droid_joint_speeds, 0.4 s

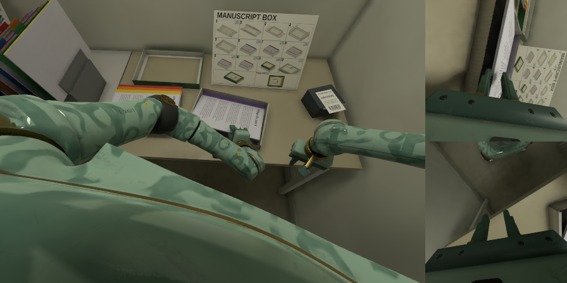R joints 79 28 -123 91 91 -61 91, 410 -165 868, 0 -1 -100, 3 100 -1, 32. L joints 51 5 -111 74 46 -122 69, 447 102 863, 72 48 -51, 54 7 84, 24. Torso joints 460. Base. Camera 89 25 1477, 41 18 -89, 41 -91 0

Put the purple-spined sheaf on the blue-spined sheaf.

[0.00, 0.00, 0.00, 0.00, 0.00, 0.00, -0.01, 0.71, -0.04, 0.06, 0.27, 0.44, 0.41, -0.52, 0.04, 0.79, -0.001, 0.000, 0.000, 0.000]
